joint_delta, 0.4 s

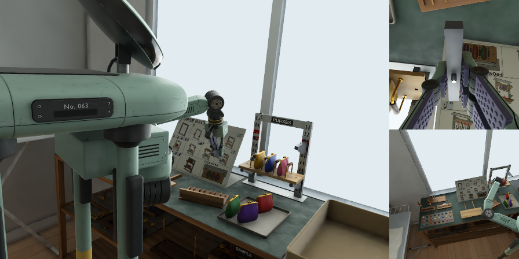R joints -78 101 71 102 89 93 133, 726 232 971, 31 12 -94, -35 94 0, 13. Torso joints 597. Base. Camera -165 -648 1354, 63 74 -23, 77 -64 6

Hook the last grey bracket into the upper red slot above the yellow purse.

R647546507303487508614487 B500500500
